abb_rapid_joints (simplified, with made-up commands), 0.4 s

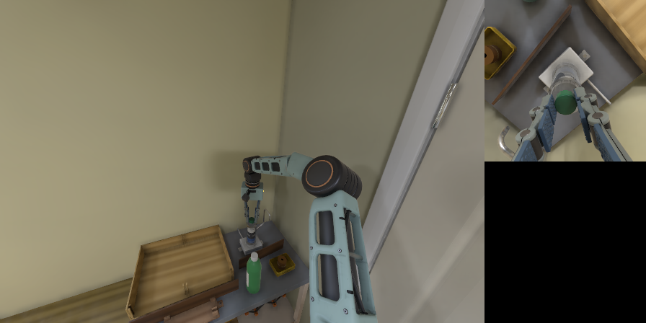R joints 30 48 48 77 -36 70 -143, 613 -20 193, 0 -1 -100, 28 96 -1, 27. Torso joints 442. Base. Camera 12 121 740, 91 -14 -38, -15 -99 0
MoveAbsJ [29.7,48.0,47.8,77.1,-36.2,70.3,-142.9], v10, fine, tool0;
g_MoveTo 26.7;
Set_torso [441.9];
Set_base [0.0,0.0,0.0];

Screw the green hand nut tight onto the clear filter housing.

MoveAbsJ [29.9,48.3,47.8,77.4,-36.2,69.8,-143.0], v10, fine, tool0;
g_MoveTo 18.0;
Set_base [-0.1,-0.1,0.0];
